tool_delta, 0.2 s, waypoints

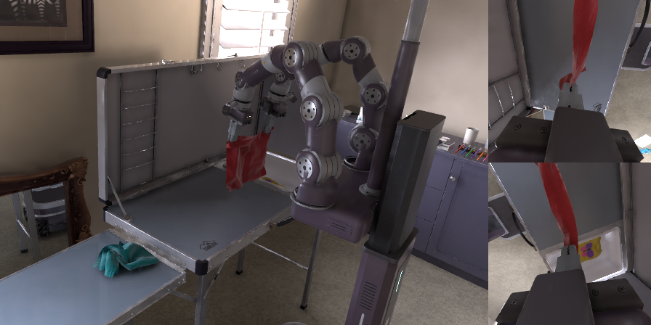R 144 504 1616, -16 98 8, -71 -16 68, 2. L 14 504 1477, -12 98 15, 72 19 -66, 2. Base. Camera 1580, 4 37 93, 99 -11 0

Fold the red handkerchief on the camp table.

R495509501500499488499 L504512497499500488502 B500501500
